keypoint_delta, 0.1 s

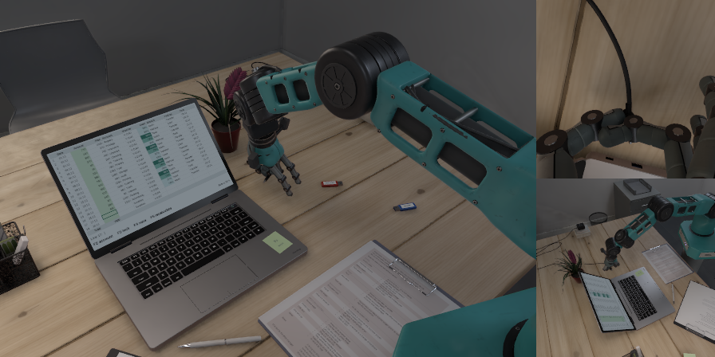R 9 646 812, 12 97 20, 85 1 -52, 0, tips 0 -7 108, 19 66 121, 0 -11 91, -19 65 122. Camera 676, 1 63 78, 100 -1 0

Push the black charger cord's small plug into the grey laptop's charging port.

R486511495512500496507500490t500512491i500499501m500501512r500500500
